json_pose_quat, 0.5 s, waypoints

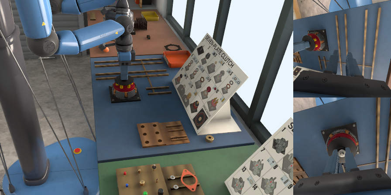R 355 -37 98, 0 0 -100, -3 100 0, 20. L 354 176 163, -7 -34 -94, 19 92 -34, 24. Base. Camera 295 -1065 697, 13 81 -57, 99 -13 4
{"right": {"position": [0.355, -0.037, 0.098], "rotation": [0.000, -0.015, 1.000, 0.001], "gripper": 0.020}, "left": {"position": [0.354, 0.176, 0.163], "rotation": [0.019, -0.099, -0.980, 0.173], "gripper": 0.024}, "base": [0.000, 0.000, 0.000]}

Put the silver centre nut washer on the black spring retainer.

{"right": {"position": [0.355, -0.037, 0.097], "gripper": 0.035}}
